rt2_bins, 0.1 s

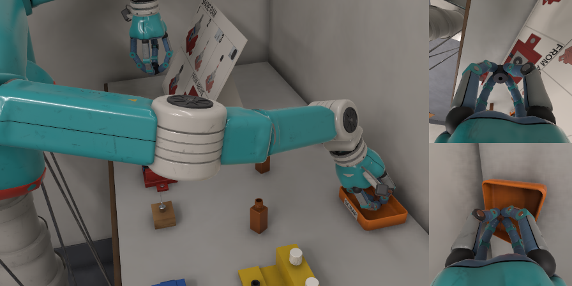R 701 -351 24, 50 -7 -86, -53 76 -37, 8, tips 0 -10 124, 11 0 123, 0 12 123, -11 0 123. L 383 87 184, 1 0 -100, 42 91 0, 20, tips 0 16 122, 16 0 123, 0 -17 122, -17 0 122. Base. Camera 215 -898 573, 25 82 -52, 94 -32 -5

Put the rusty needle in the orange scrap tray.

0 128 128 128 128 128 128 231 128 127 128 129 128 128 128 129 128 127 128 128 128 128 128 128 128 128 245 128 128 128 128 128 128 128 128 128 128 128 128 128 128 128
